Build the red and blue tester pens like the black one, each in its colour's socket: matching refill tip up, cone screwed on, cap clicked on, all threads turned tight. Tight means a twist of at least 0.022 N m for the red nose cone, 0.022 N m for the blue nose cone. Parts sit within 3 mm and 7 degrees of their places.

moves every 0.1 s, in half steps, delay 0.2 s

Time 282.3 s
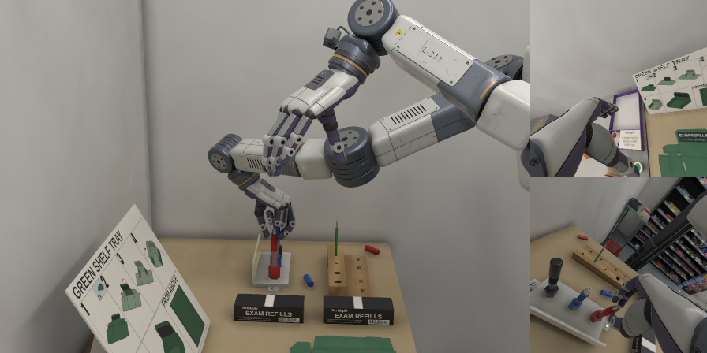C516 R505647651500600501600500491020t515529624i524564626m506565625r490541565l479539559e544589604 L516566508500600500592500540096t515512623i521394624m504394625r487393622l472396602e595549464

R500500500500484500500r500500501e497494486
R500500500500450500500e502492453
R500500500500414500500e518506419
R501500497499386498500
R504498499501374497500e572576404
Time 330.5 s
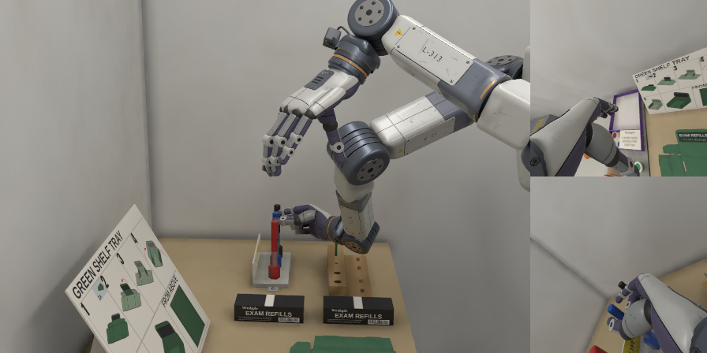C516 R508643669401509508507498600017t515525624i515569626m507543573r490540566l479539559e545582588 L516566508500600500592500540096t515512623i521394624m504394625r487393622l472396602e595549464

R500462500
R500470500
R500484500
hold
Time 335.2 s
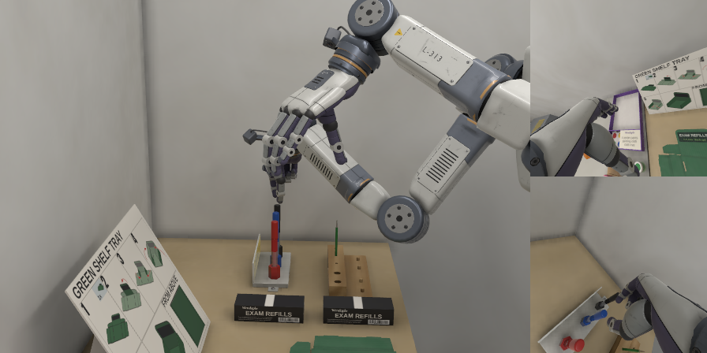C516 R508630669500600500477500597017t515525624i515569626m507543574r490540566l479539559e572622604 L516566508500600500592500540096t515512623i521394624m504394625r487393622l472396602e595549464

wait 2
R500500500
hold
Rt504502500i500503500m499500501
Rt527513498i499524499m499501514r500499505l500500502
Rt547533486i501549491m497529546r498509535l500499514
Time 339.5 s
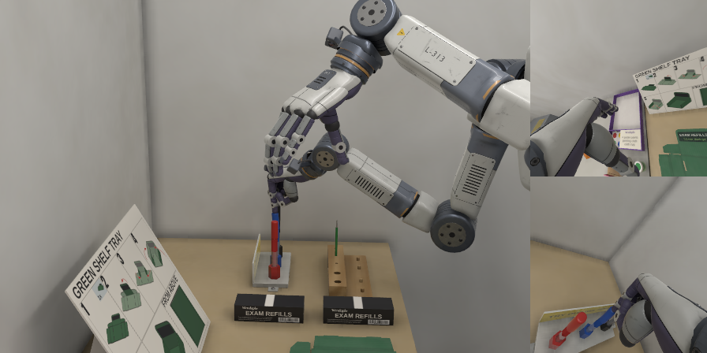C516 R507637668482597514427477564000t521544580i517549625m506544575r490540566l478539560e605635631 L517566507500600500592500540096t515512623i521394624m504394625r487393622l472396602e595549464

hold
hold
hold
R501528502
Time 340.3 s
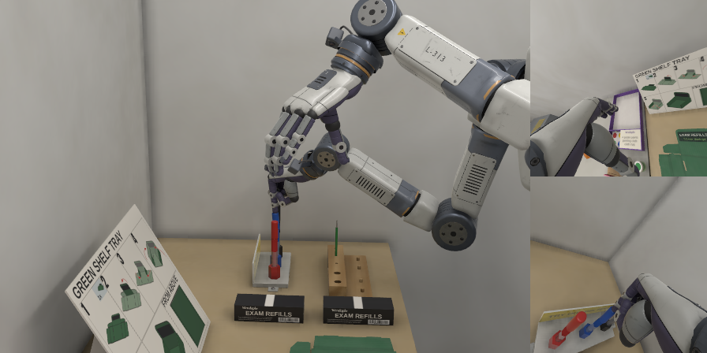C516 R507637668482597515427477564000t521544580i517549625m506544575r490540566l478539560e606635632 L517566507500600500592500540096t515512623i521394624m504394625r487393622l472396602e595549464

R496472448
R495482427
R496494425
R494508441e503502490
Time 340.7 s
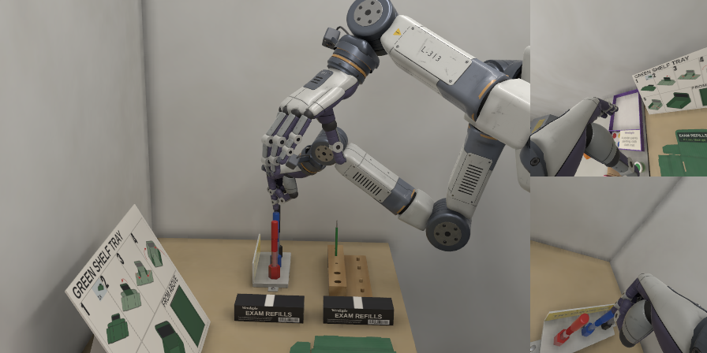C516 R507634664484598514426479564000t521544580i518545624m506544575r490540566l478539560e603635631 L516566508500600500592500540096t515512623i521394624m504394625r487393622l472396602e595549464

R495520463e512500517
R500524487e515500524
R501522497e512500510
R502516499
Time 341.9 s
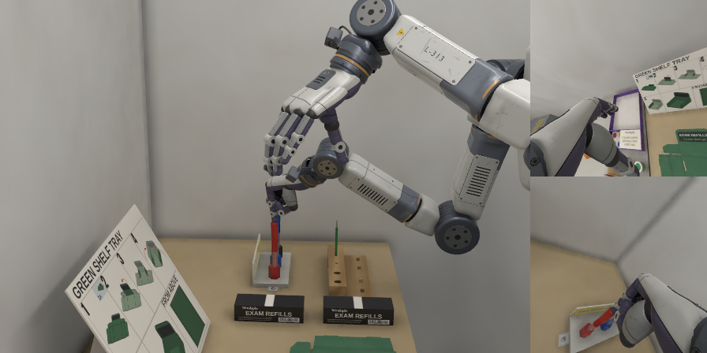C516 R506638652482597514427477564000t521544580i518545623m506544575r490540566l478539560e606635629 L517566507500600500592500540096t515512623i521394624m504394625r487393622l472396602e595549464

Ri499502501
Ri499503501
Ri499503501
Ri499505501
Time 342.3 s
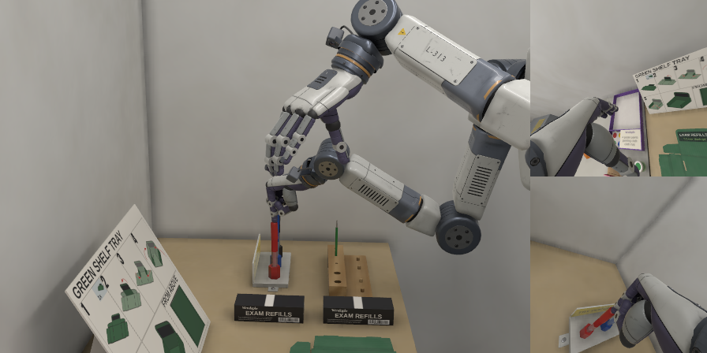C516 R506638652482597514427477564000t521544580i518546624m506544575r490540566l478539560e606635629 L517566507500600500592500540096t515512623i521394624m504394625r487393622l472396602e595549464

R501534502
hold
hold
R499526503
R501518502
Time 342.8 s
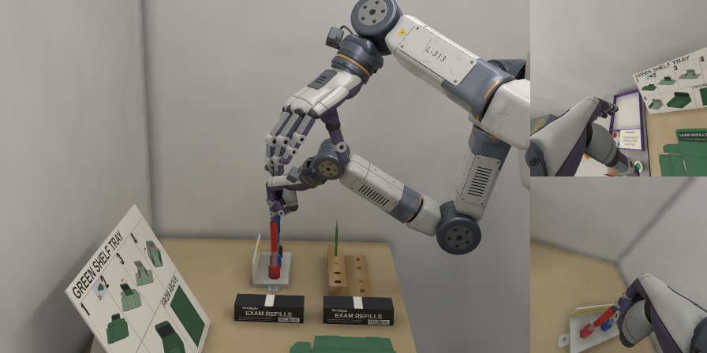C516 R506638652481597514427476564000t521544580i517548624m506544575r490540566l478539560e606636629 L517566507500600500592500540096t515512623i521394624m504394625r487393622l472396602e595549464

R499502503
R499486503i499504501
R499476503
R500472500i499503501
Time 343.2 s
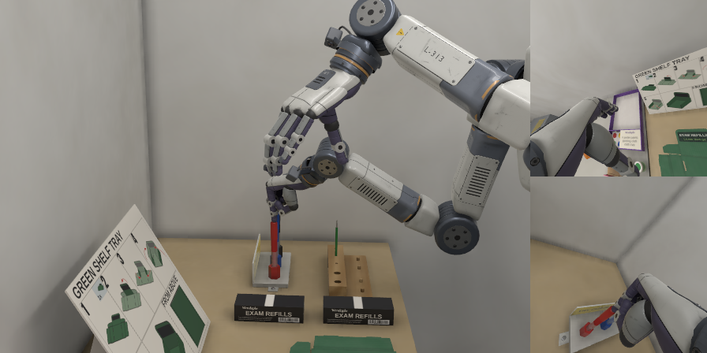C516 R506637652484598514427479564000t521544580i517548624m506544575r490540566l478539560e606635629 L516566507500600500592500540096t515512623i521394624m504394625r487393622l472396602e595549464

R502482499i500502501
Ri500499500
hold
hold
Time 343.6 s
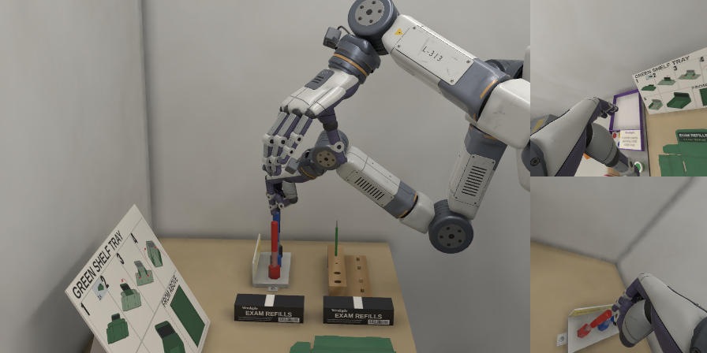C516 R506633652484598514426479564000t521544580i517550625m506544575r490540566l478539560e603635629 L516566508500600500592500540096t515512623i521394624m504394625r487393622l472396602e595549464

hold
R500500500
Rt500500502i499504501
Rt499498517i498513503
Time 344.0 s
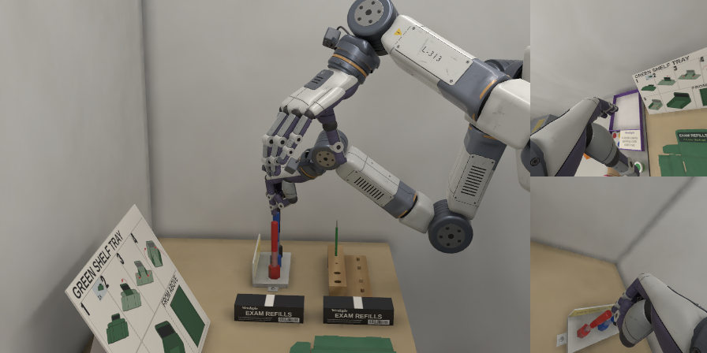C516 R506633652484598514426479564000t521544580i517547624m506544575r490540566l478539560e603635629 L516566508500600500592500540096t515512623i521394624m504394625r487393622l472396602e595549464

Rt497482538i497535504
Rt493454540i496547501
Rt496451524i500545497l501500500
Rt498465505i501527496
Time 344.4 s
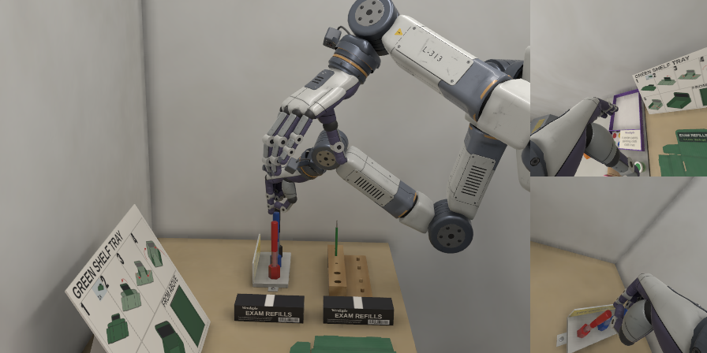C516 R506633652484598514426479564005t519535610i515567628m506544575r490540566l478539560e603635629 L516566508500600500592500540096t515512623i521394624m504394625r487393622l472396602e595549464

Rt500483498i501513497
Ri500508498
Ri500506498
hold
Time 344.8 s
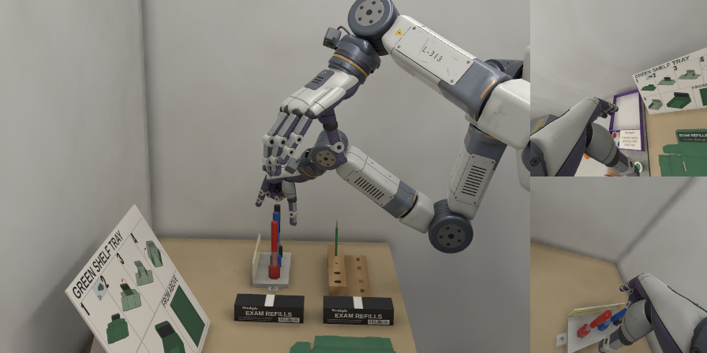C516 R506633652484598514426479564068t515490624i515601625m506544575r490540566l479539560e603635629 L516566508500600500592500540096t515512623i521394624m504394625r487393622l472396602e595549464

Rt500504501i500498501
R500500500499498498500
R500502500497494497500t500505501i500498501
R498504501495484491500t500513501i500489501
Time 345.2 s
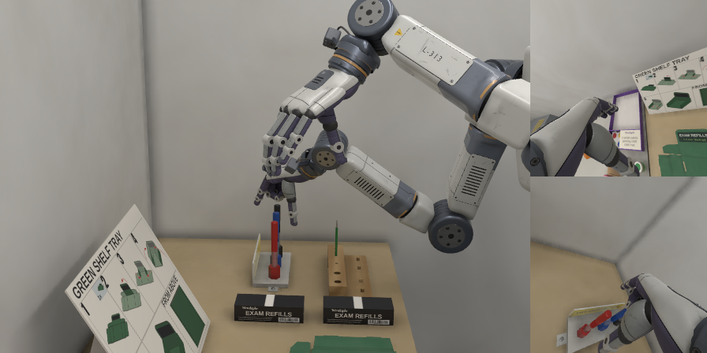C516 R506633652484598514426479564069t515490624i515604624m506544575r490540566l479539560e603635629 L516566508500600500592500540096t515512623i521394624m504394625r487393622l472396602e595549464

R496508501491476486500t500513500i500488500
R495512504489468481500t500510500i500489500
R495514504486462478500t500509499i500490499
R496524501487468481500t500512500i500488500
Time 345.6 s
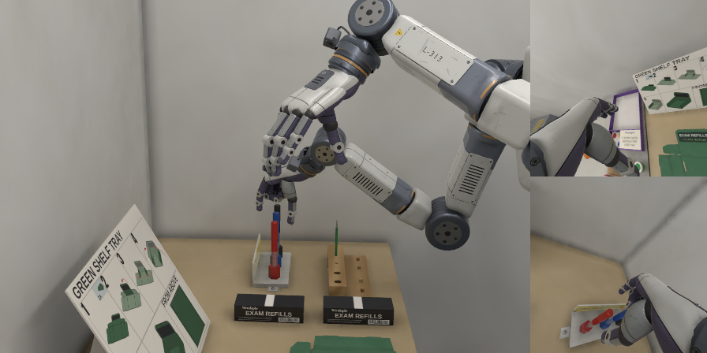C516 R506634652490599508419487557048t515504625i515591626m506544575r490540566l479539560e602634632 L516566508500600500592500540096t515512623i521394624m504394625r487393622l472396602e595549464

R496530501492480488500t500512500i500488500
R498532501496492495500t500511500i500488500
R500524500t500509500i500489500
R502514499t500508500i500495500
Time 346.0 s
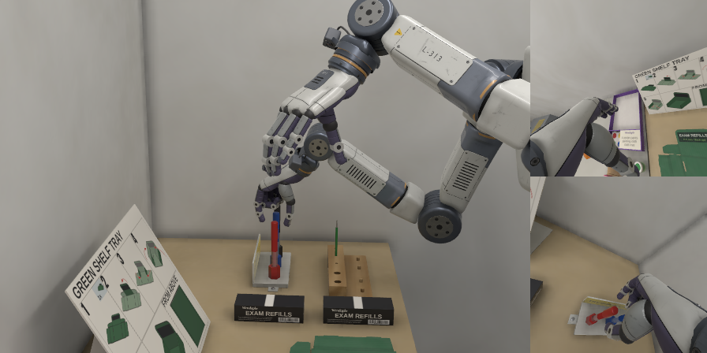C516 R506639652500600500409500541029t515517625i515577625m506544575r490540566l479539560e599632637 L516566508500600500592500540096t515512623i521394624m504394625r487393622l472396602e595549464

R500508500500500500500t500502500i500495500
Rt500504500i500495500
Rt500504500
Rt500505500i500495500
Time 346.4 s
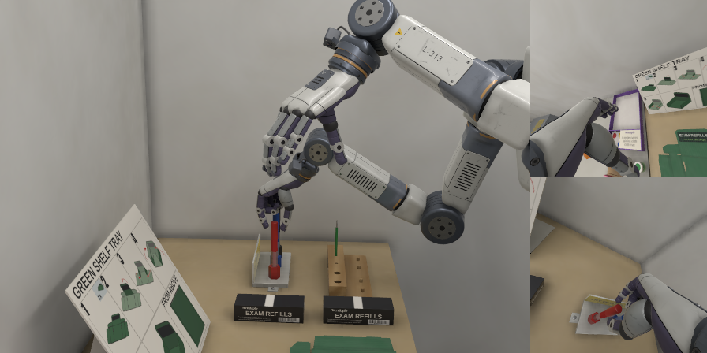C516 R506642652500600500409500541017t515524625i515568625m506544575r490540566l479539560e601632637 L516566508500600500592500540096t515512623i521394624m504394625r487393622l472396602e595549464

Rt500505500i500495500
Rt500505500i500495500
Rt500505500i501495500
Rt500505500i501494500
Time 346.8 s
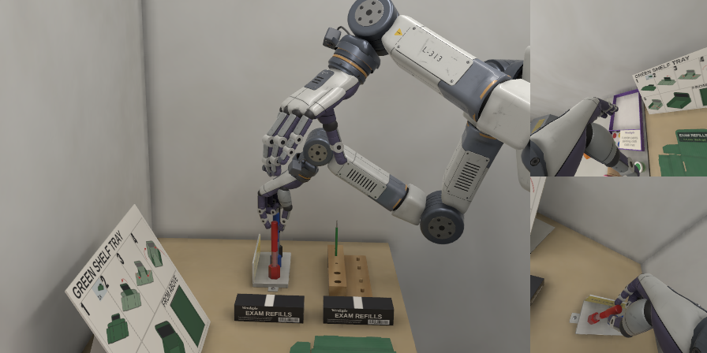C516 R506642652500600500409500541008t515530625i515562626m506544575r490540566l479539560e601632637 L516566508500600500592500540096t515512623i521394624m504394625r487393622l472396602e595549464

Rt500504499i501496499m500500499r500500499
Rt500508497i501492497m500500497r500500498l500500498
Rt501512495i502489495r500500497l501500497
Rt501512496m500500497r500500497
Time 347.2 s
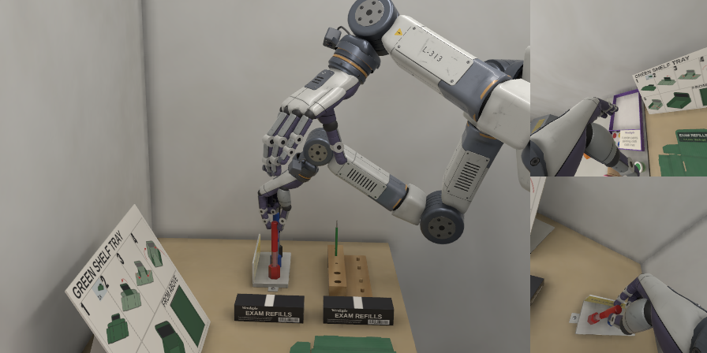C516 R506642652500600500409500541005t515532625i516560626m506544574r490540566l479539560e601632637 L516566508500600500592500540096t515512623i521394624m504394625r487393622l472396602e595549464

Rt501512496i501488496m500500497r500500497l501501497
Rt501512497m500500497r500500497
Rm500500497r500500497l500500498
Rm500500497r500500497l500500498
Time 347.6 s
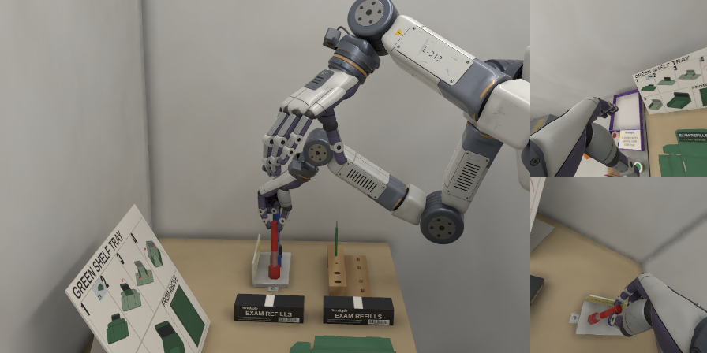C516 R506642652500600500409500541004t515533624i516559625m507544570r490540562l479540556e601632637 L516566508500600500592500540096t515512623i521394624m504394625r487393622l472396602e595549464

R500498500t502511497i502490497m500500497l500500498
R500494500t501510497i501491497m500500497r500501497l500501498
R500488500m500500497l500501498
R500486500t501509498m500500497
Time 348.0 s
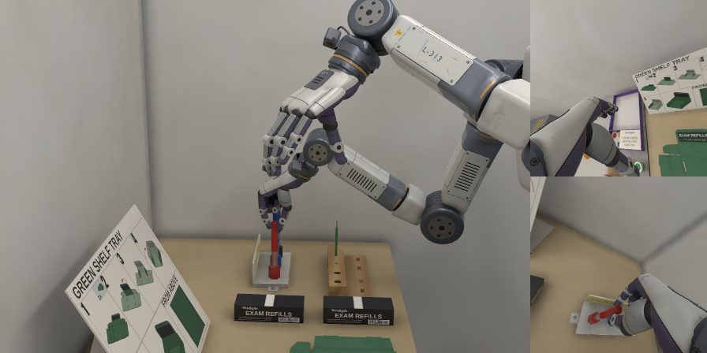C516 R506642652500600500409500541004t515533624i516559625m507544566r490540559l479540553e601632637 L516566508500600500592500540096t515512623i521394624m504394625r487393622l472396602e595549464

R500488500i501492498m500501498r500501499l500501499
Rt501508498
R500496500r500502499
hold
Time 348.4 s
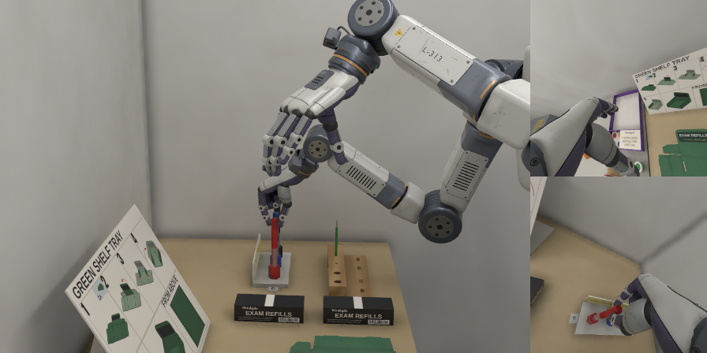C516 R506639652500600500409500541005t515533625i516559626m507545563r490541557l478541551e600632638 L516566508500600500592500540096t515512623i521394624m504394625r487393622l472396602e595549464

hold
Rm500500501
Rr499500501
hold
Rl501500501
hold
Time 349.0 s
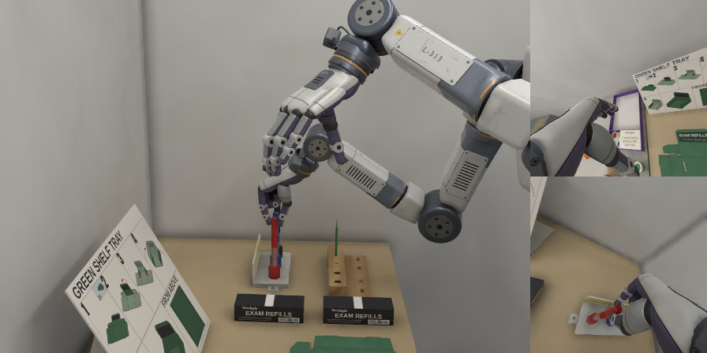C516 R506639652500600500409500541005t515533625i516559626m507545564r490543557l478542551e600632638 L516566508500600500592500540096t515512623i521394624m504394625r487393622l472396602e595549464

hold
R500506500
R500510500
R502514499
R502514499
hold
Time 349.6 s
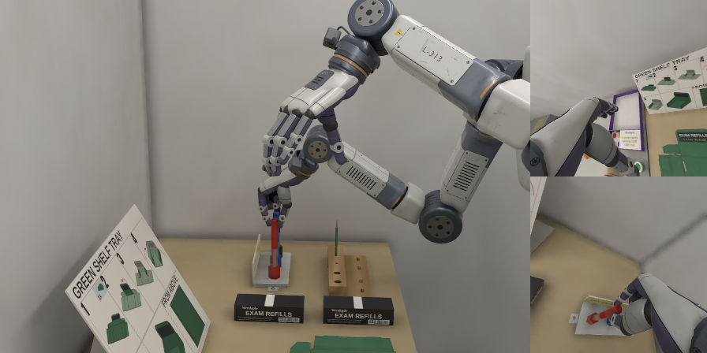C516 R506640652500600500409500541005t515533625i516559626m507545564r489543557l478542552e600632638 L516566508500600500592500540096t515512623i521394624m504394625r487393622l472396602e595549464

R500504500
hold
hold
Rt501504499i501496499
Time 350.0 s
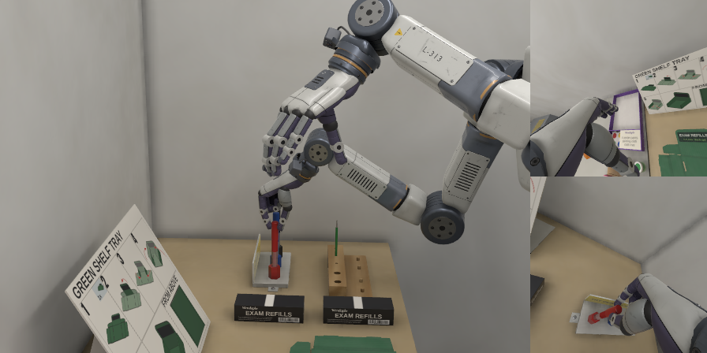C516 R506642652500600500409500541005t515533625i516559626m507545564r489543557l478542552e601632637 L516566508500600500592500540096t515512623i521394624m504394625r487393622l472396602e595549464

Rt500501500i500499500
Rt500498500i500502500
Rt500496500i499504500
Rt500492499i499509499m500500502r500500502l500499502
Rm500498504r500498504l500498504
Rt500497500i500504500m500497505r500500504l500499503
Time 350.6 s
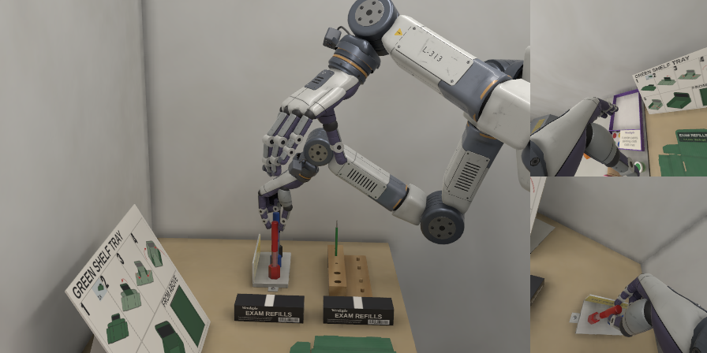C516 R506642652500600500409500541010t515529625i515563626m507545564r489543558l478541552e601632637 L516566508500600500592500540096t515512623i521394624m504394625r487393622l472396602e595549464

Rm500498505r500498505l500500503
Rl500500503
Rr500499503l500500502
Rm499500502r500500502
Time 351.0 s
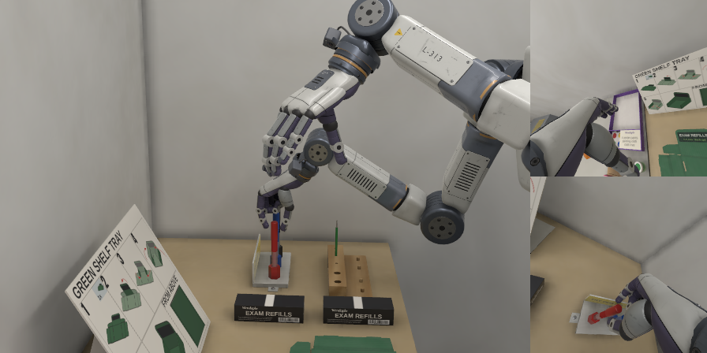C516 R506642652500600500409500541016t515525624i515569626m507542570r490541563l478540556e601632637 L516566508500600500592500540096t515512623i521394624m504394625r487393622l472396602e595549464

Rm499500502l501500501
hold
Rm500501502
R500494500l500499501
R500484500
R499468504m500501501
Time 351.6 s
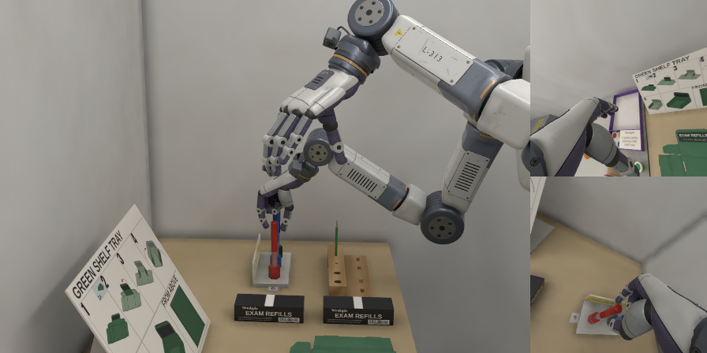C516 R506642652500600500409500541016t515525625i515569626m506542572r490540566l478540559e601632637 L516566508500600500592500540096t515512623i521394624m504394625r487393622l472396602e595549464

R501458515t500501500l501500500
R502460542
R505472566
R507496578
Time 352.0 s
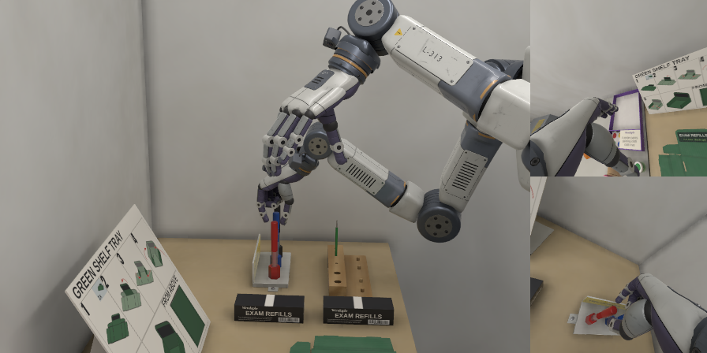C516 R506637653500600500409500541016t515525625i515569626m506543574r490540566l478539559e599631638 L516566508500600500592500540096t515512623i521394624m504394625r487393622l472396602e595549464

R506516570
R504534545
R501538521
R499534504
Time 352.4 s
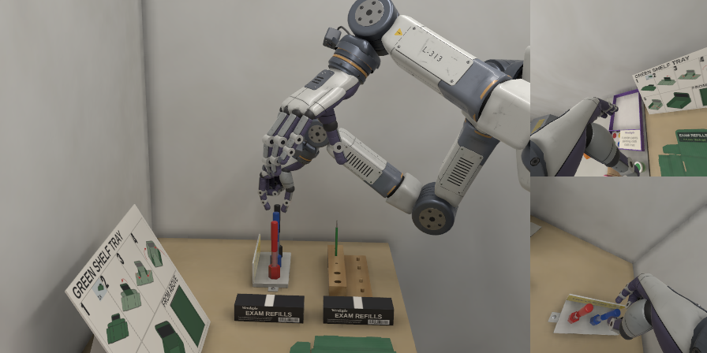C516 R507635665500600500409500541015t515526625i515569626m506543574r490540566l479539559e598629644 L516566508500600500592500540096t515512623i521394624m504394625r487393622l472396602e595549464

R500526500
hold
hold
hold
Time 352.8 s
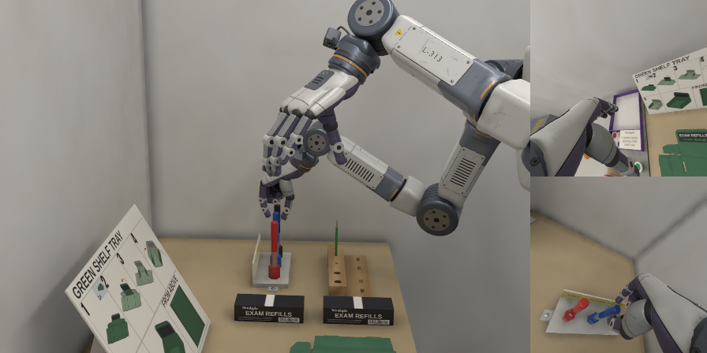C516 R507641668500600500409500541015t515526625i515569626m506543574r490540566l479539559e601630644 L516566507500600500592500540096t515512623i521394624m504394625r487393622l472396602e595549464

Rt499505500i500493500
hold
Rt500505500i501493500
Rt500505500i501493500
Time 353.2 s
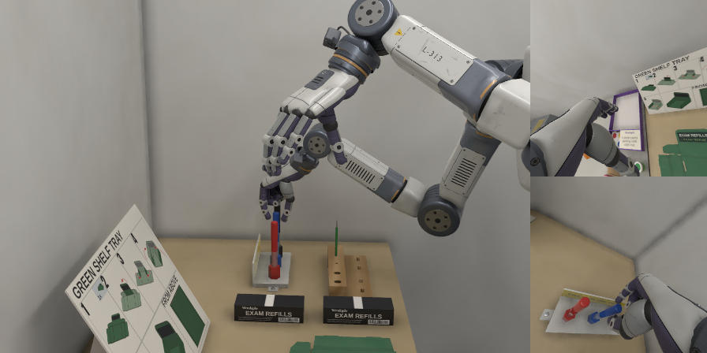C516 R507642668500600500409500541014t515527625i515567626m506543574r490540566l479539559e601630644 L516566508500600500592500540096t515512623i521394624m504394625r487393622l472396602e595549464

Rt500505500i500493500
Rt500501500i500496499
Rt501506498i501493497m500500499r500500499l500500499
Rt501508497i501492497m500500497r500500497l500500497
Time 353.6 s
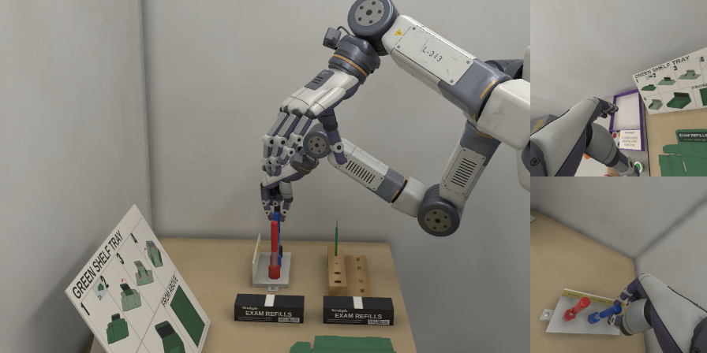C516 R507642668500600500409500541005t515532625i516560627m506544574r490540566l479539559e601630644 L516566508500600500592500540096t515512623i521394624m504394625r487393622l472396602e595549464

Rt501511497i501491497l501500497
Rm500500497r500500497
Rt501509498m500500497r500500497l501501498
Rm500500497l500500498
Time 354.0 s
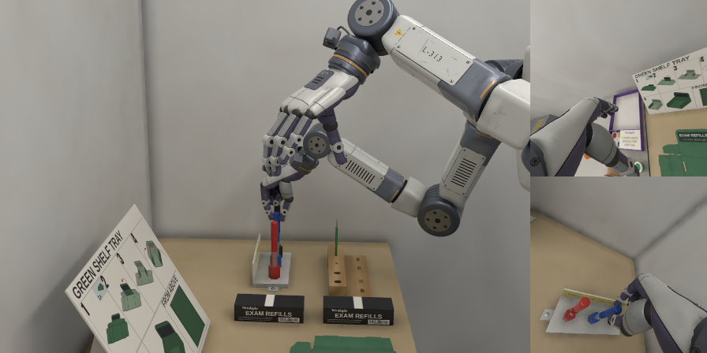C516 R507642668500600500409500541004t515532624i516559626m506544572r490540564l479539557e601630644 L516566508500600500592500540096t515512623i521394624m504394625r487393622l472396602e595549464

Rm500500497r500500497l500500498
hold
R500498500m500500497r500501498l500501498
R500494500
R500488500
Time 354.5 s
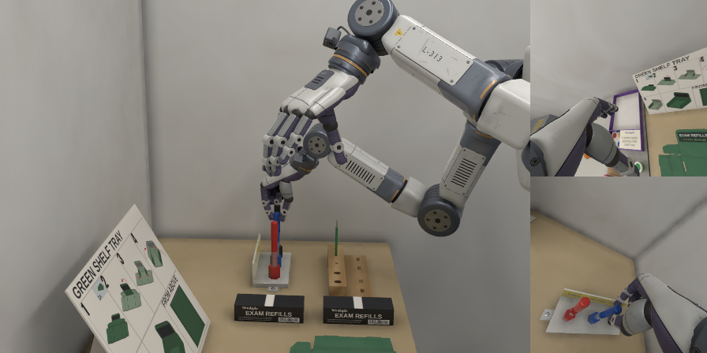C516 R507642668500600500409500541005t515532625i516559626m506544568r490540560l479539554e601630644 L516566508500600500592500540096t515512623i521394624m504394625r487393622l472396602e595549464

R500486500m500500498r500501499l500501499
R500488500
hold
hold
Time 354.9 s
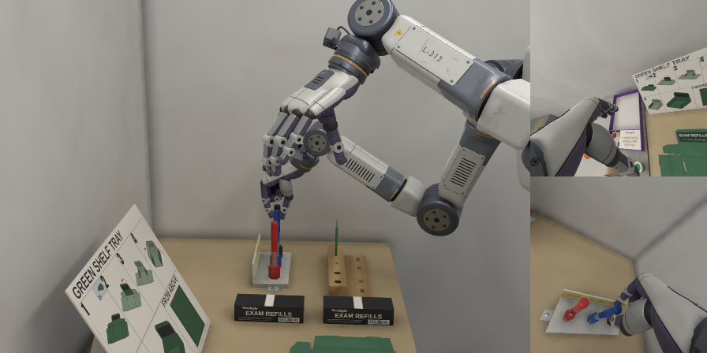C516 R507640668500600500409500541005t515532625i516559626m506544565r490541558l478541552e601630644 L516566508500600500592500540096t515512623i521394624m504394625r487393622l472396602e595549464

hold
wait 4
R500492500
R500484500
R498474501
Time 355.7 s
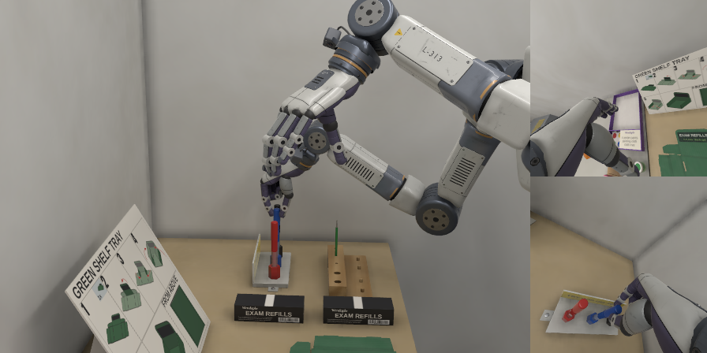C516 R507639668500600500409500541005t515532625i516559626m506544564r490542558l478541552e601630644 L516566508500600500592500540096t515512623i521394624m504394625r487393622l472396602e595549464

R498472501
hold
R500496500
R500516500
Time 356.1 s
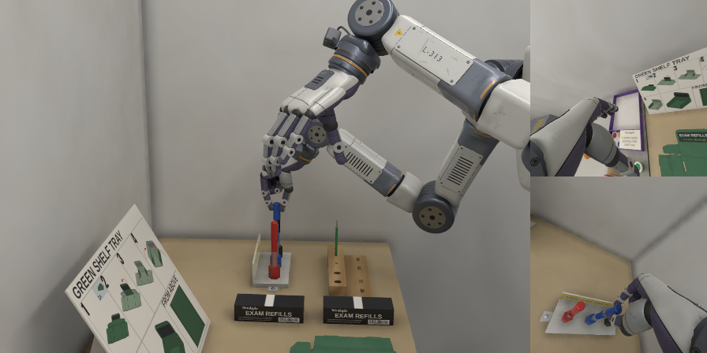C516 R507635668500600500409500541005t515532625i516559626m506544564r490542558l478541552e599629645 L516566508500600500592500540096t515512623i521394624m504394625r487393622l472396602e595549464

R500528500
R500530500
R502526499
R500520500
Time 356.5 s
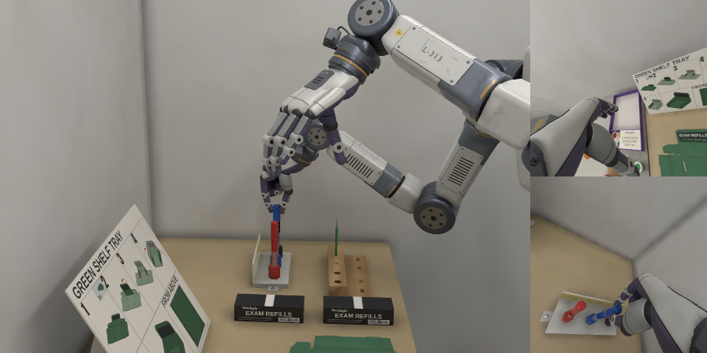C516 R507638668500600500409500541005t515532625i516559626m506544564r490542558l478541552e599629645 L516566508500600500592500540096t515512623i521394624m504394625r487393622l472396602e595549464

R500516500
hold
hold
hold
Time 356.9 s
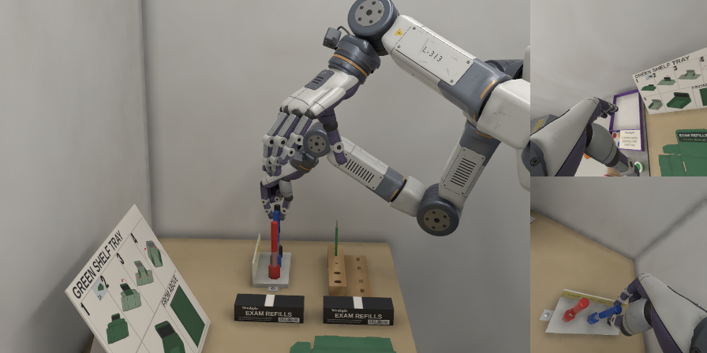C516 R507641668500600500409500541005t515532625i516559626m506544564r490542558l478541552e601630644 L516566508500600500592500540096t515512623i521394624m504394625r487393622l472396602e595549464

hold
Rt501505499i501495499
Rt500501500i500499500
Rt500498500i500502500
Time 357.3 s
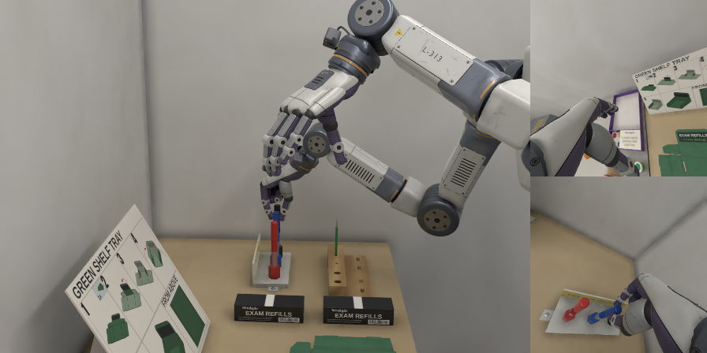C516 R507641668500600500409500541005t515532625i516559626m506544564r490542558l478541552e601630644 L516566508500600500592500540096t515512623i521394624m504394625r487393622l472396602e595549464

Rt500496500i499504500
Rt500492499i499510499m500500502r500500502l500500501
Rm500499505l500500503
Rt500497500i500505500m500500504l500500503
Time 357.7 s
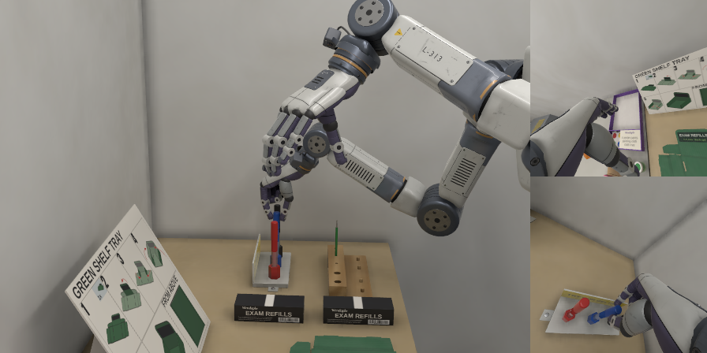C516 R507641668500600500409500541010t515529625i515562626m506544564r490542558l478541552e601630644 L516566508500600500592500540096t515512623i521394624m504394625r487393622l472396602e595549464

Rt500501500i500501500m500500502r500500502l501498505
Ri500499500m500500502
Rr500500502
Rm500500502r500500502l500500502
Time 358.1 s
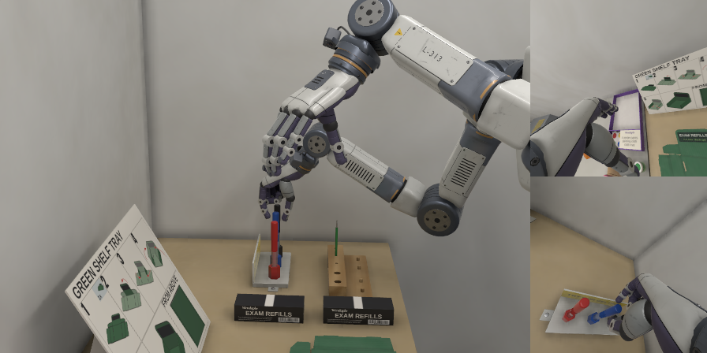C516 R507641668500600500409500541017t515525624i515569626m507544568r490541561l478540557e601630644 L516566508500600500592500540096t515512623i521394624m504394625r487393622l472396602e595549464

Rm500500502r500500502
Rm500500502r500500502
Rm500500502r500500502
R500494500m500500502
R500486500m500500502r500499501
R500472500r500499501
R500464500
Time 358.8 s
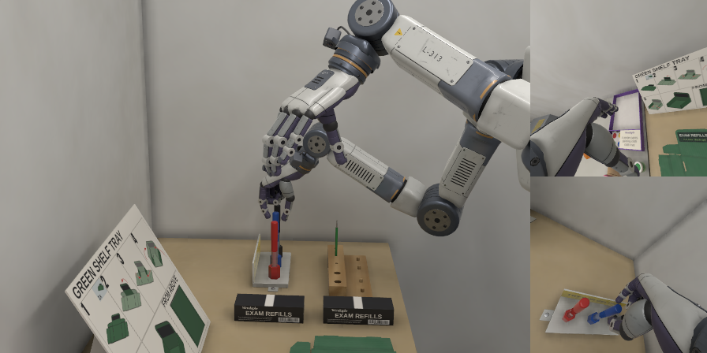C516 R507641668500600500409500541016t515525624i515569626m507543572r490541565l478539559e601630644 L516566508500600500592500540096t515512623i521394624m504394625r487393622l472396602e595549464

R500464500
R500472500m499501501
hold
hold
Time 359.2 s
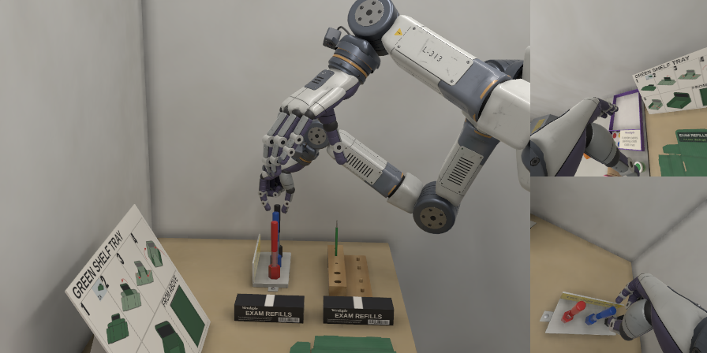C516 R507635668500600500409500541016t515525624i515569625m507543573r490540566l478539559e599629645 L516566508500600500592500540096t515512623i521394624m504394625r487393622l472396602e595549464

R500500500
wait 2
Rt503501500i500503500
Rt526513498i500519500m500501513r500499504l501500501
Rt546532487i503548492m498523542r499504528l500499513
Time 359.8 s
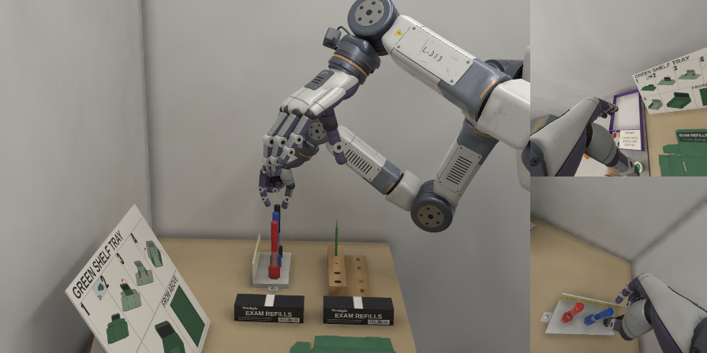C516 R507634668500600500409500541016t515525624i515569626m506544574r490540566l478539559e598628646 L516566508500600500592500540096t515512623i521394624m504394625r487393622l472396602e595549464

Rt547550470i505559480m497573546r495542553l493518539
Rt522558458i510548476m499602513r492595533l483560538
Rt494550461i509524483m501579487r492597499l479577513
Rt486529478i506509492m501536481r498560477l485560488
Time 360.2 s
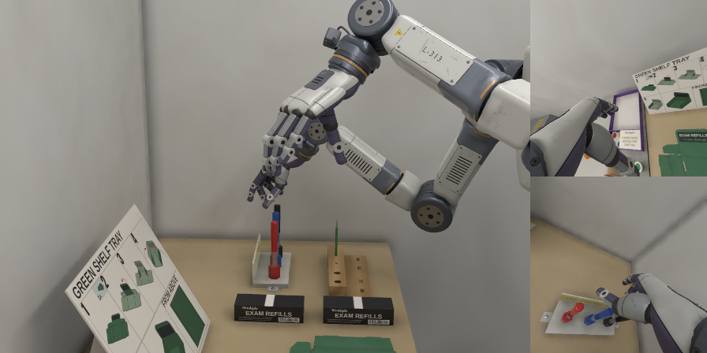C516 R507634668500600500409500541028t568565605i519624613m503591626r487561613l477547590e598628646 L516566508500600500592500540096t515512623i521394624m504394625r487393622l472396602e595549464

Rt492509493i501502498m500504497r501511492l496520490
Rt498494506i495483514m500486510r502493506l499504496
Rt495479513i491450527m500433516r502456519l503484509
Rt485466512i492422522m501405484r505416499l512445508
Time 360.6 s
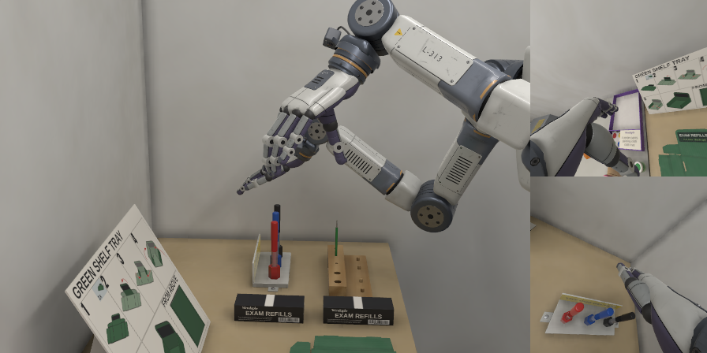C516 R507634668500600500409500541025t558602575i526639602m504646609r483639603l458616592e598628646 L516566508500600500592500540096t515512623i521394624m504394625r487393622l472396602e595549464

Rt472457502i496433508m502422456r506415462l517429484
Rt472463495i500462499r505450448l514445459
Rt480475495l511479465
Rt491491495i500496499m500498493
